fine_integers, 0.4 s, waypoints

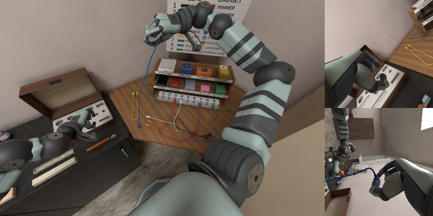R 464 -225 1280, 45 67 -59, -33 74 59, 6, tips 15 25 91, 15 50 92, 6 38 52, -9 36 47. L 521 50 998, 31 -28 -91, -87 31 -39, 11, tips 14 -22 91, 14 -56 92, 6 -36 62, -9 -34 55. Base. Head -35 52. Camera 117 -44 1437, 51 -35 -78, -57 -82 0
46440,-22495,128044,-1925,23837,9549,581,1492,2539,9055,1531,4971,9155,566,3788,5214,-880,3612,4682,52104,5027,99835,-16752,24641,-6344,1127,1442,-2238,9061,1439,-5605,9204,554,-3645,6189,-860,-3375,5522,0,0,0,-6049,8989

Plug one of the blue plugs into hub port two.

44365,-32537,127979,-958,24534,8576,0,1627,4090,8272,1813,3562,8264,564,3791,5205,-880,3633,4728,52084,4998,99845,-16756,24637,-6354,1195,1446,-2211,9054,1441,-5608,9199,555,-3659,6114,-858,-3374,5531,19,-8,0,-6044,8992
